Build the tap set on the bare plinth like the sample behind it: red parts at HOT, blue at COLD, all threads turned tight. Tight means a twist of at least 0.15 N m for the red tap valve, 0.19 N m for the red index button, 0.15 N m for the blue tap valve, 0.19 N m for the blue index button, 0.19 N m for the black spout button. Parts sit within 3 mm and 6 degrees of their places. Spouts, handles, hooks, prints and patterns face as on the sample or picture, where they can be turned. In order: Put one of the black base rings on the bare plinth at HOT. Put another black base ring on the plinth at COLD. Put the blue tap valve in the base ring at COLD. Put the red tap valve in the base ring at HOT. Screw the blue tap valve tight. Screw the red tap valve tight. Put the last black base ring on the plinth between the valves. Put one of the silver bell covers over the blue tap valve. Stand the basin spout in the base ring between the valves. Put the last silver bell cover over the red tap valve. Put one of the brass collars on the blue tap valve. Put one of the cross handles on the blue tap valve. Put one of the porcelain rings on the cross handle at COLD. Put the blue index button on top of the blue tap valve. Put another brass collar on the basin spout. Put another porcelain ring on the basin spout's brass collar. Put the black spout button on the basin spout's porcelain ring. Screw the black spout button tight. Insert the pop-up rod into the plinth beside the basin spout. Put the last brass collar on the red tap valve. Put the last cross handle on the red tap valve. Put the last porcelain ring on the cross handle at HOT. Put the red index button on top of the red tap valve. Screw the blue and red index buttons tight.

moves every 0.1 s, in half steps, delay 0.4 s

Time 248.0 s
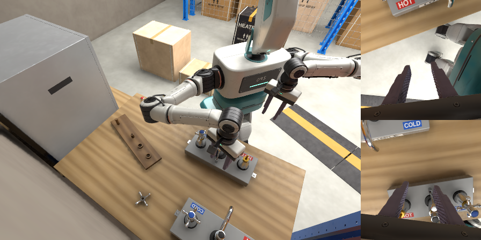C551 R532673331501600500439500579056e471628365 L603672392500600500428500569045e678610400

R408540467500532500500
R408540465500532502500
R408540465498532502500
R410540465498532500500
R408540467500532500500
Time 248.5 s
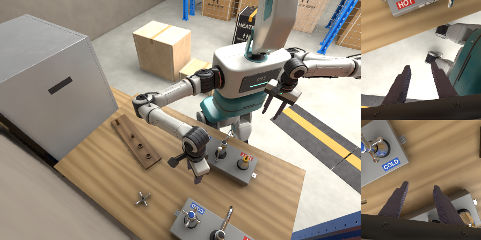C551 R507683322501600500466500594056e460635377 L603672392500600500428500569045e678610400

R408540469500530502500
R407540471498530502500
R405540477498526502500
R406540483498522502500
R415544493498514500500
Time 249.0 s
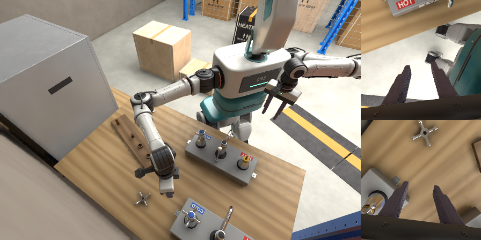C551 R479695312501600501498499600056e457638382 L603672392500600500428500569045e678610400

R430546499498508500500
R454540503
R478530502
R494516501
R500506500
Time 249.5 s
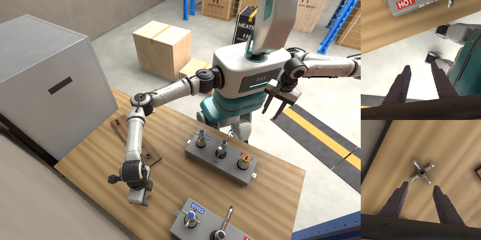C551 R457706309501600500515499599056e456639383 L603672392500600500428500569045e678610400

hold
hold
R500512502
R500524502500502500500
R500526502
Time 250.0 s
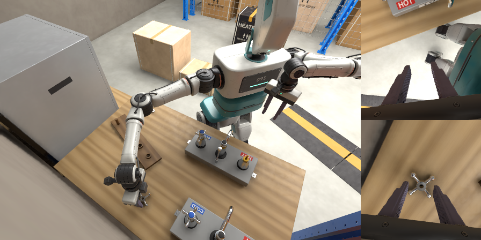C551 R452712309500600500516500599056e456640384 L603672392500600500428500569045e678610400

R500520500500500500469
R500512500
hold
R502500500500502500500
hold
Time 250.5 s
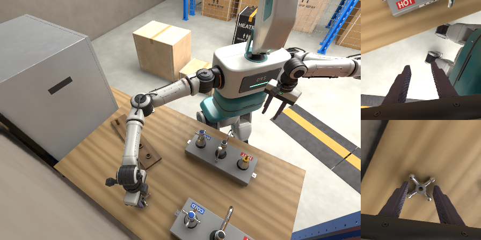C551 R452716309500600500517500599056e456641384 L603672392500600500428500569045e678610400

R500500500
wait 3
R500486500
R506470499
R523456494500498500500
R546450493
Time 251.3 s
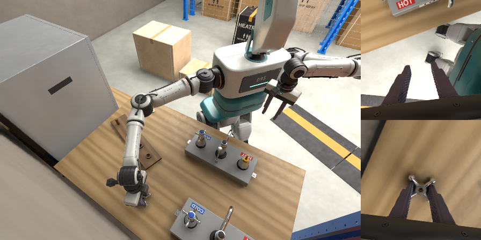C551 R452717309500600500517500598035e456641384 L603672392500600500428500569045e678610400

R570448497500496500500
R587452507500494500500
R594454515500492500500
R595456521502492500500
R593456529502490498500
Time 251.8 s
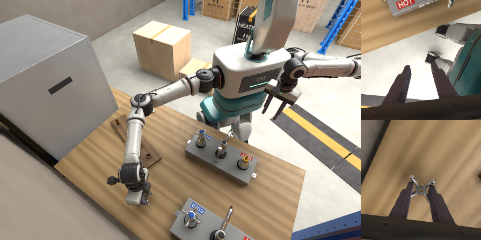C551 R457709308500600500517500599035e456640384 L603672392500600500428500569045e678610400

R594456533500488498500
R592456535502488498500
R592456535502488498500
R592458535502488500500
R592458535502490500500e521486470
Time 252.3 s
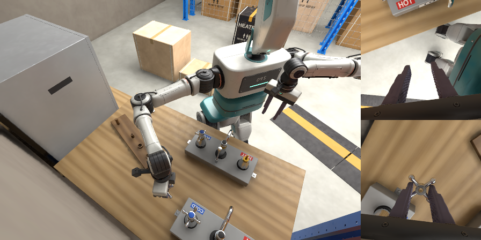C551 R482696313499600500509500600035e456639383 L603672392500600501428500569045e678610400

R592456533500490498500e527478465
R592456533500488498500
R592456535502488500500
R592456535502488500500
R592460535502488498500
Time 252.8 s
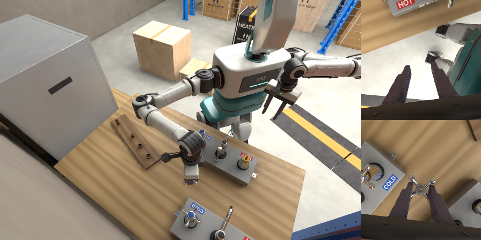C551 R507684322499600500498500600035e460637377 L603672392500600500428500569045e678610400

R594466535500488498500
R598480534500488498500e556472456
R600494536502490500500e560464460
R600506536502492500500e564470461
R596516535500494498500
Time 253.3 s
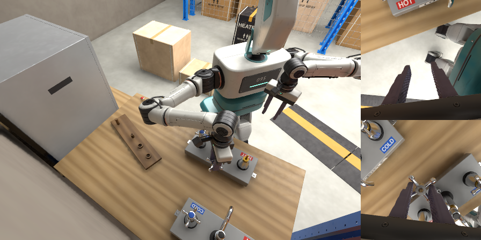C551 R532673331500600500487500599035e470631365 L603672392500600500428500569045e678610400

R588528531500496498500
R573536525500496498500
R544536516
R517532506
R502518500
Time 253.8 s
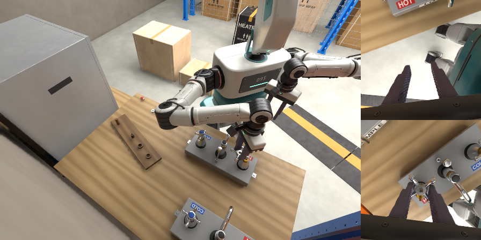C551 R562673342499600500478500598035e492624352 L603672392500600500428500569045e678610400

hold
hold
hold
R500500500
R500504500
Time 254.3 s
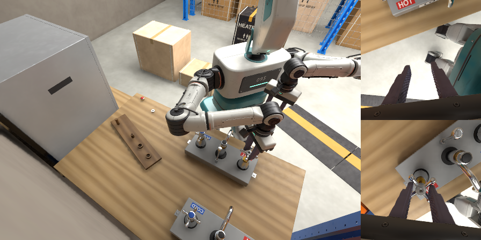C551 R570680345500600500477500597035e496626349 L603672392500600500428500569045e678610400

R500508500
R500510500
R500510500
R500510500
R500510500
R500510500
